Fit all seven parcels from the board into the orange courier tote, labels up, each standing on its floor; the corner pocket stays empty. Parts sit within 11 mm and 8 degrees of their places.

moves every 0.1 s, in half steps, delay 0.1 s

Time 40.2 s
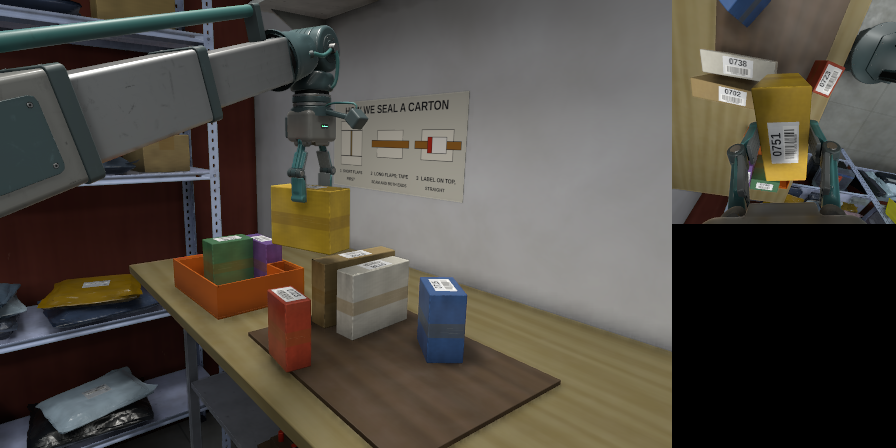C511 R491523439501600500440500420056e478473420

R423496614500516500500
R424496612500518500500
R424496612501518501500
R423496611501518501500
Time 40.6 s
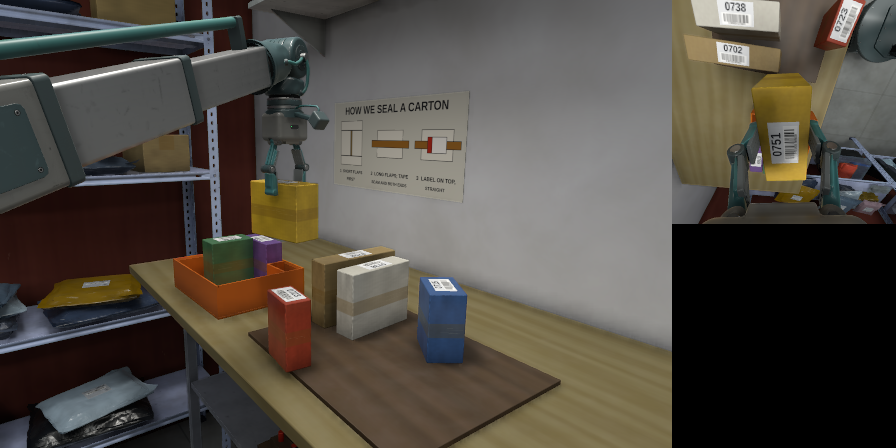C511 R476523461501600499431500428056e467473439

R425496609501516501500
R429500603500516500500
R445514579500512500500
R464530553
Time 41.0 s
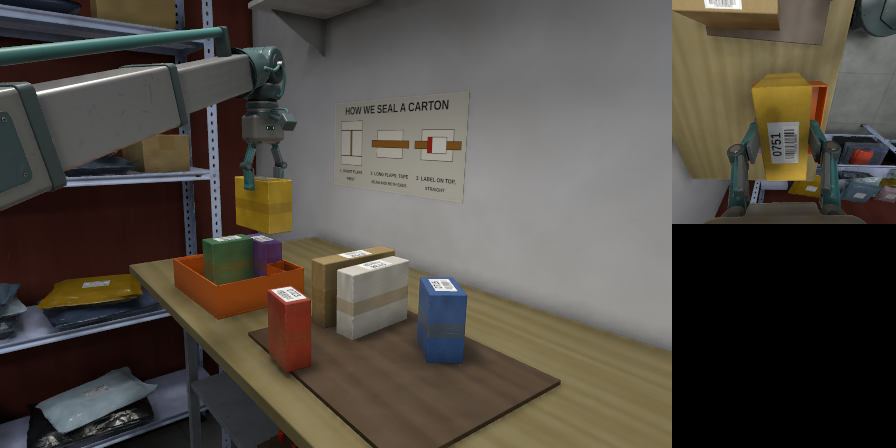C511 R463524480500600500424500435056e456473457

R482540525501504501500
R494538508
R499524501
hold
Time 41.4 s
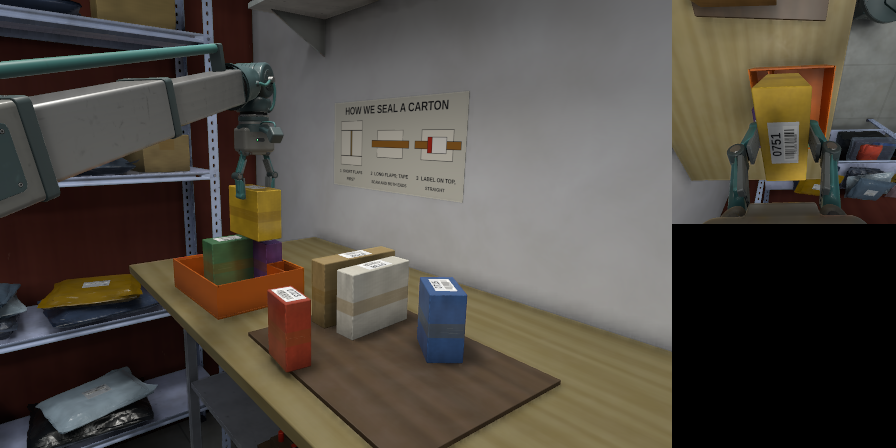C511 R459530487500600500421500438056e452478464

hold
hold
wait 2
R500508497
R500522497
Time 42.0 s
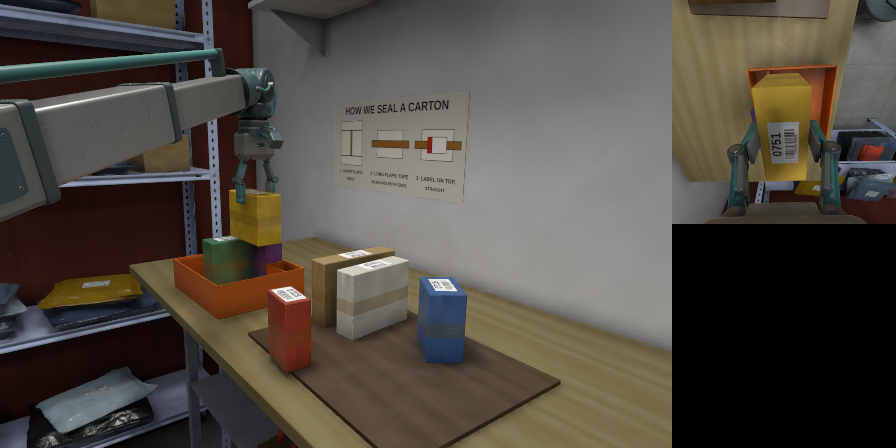C511 R459532487500600500421500438056e452480464

R499538499
R499546501
R497550503
R497554503
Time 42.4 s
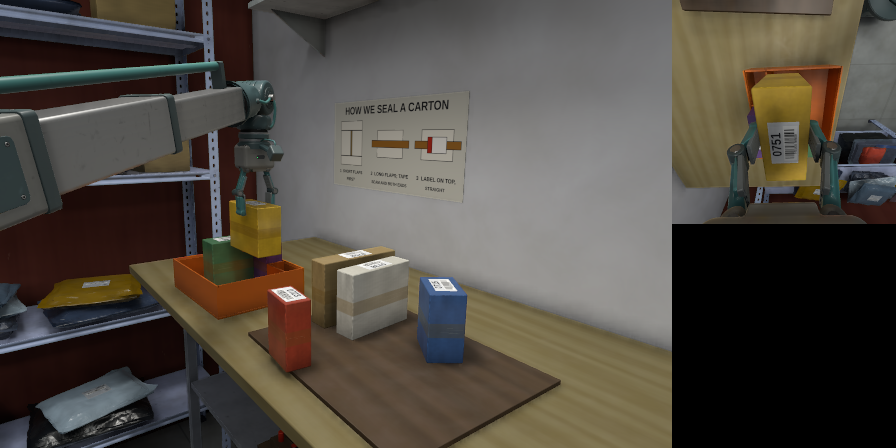C511 R459539487500600500421500438056e452485463

R497556500
R497558500
R499564499
R500568500
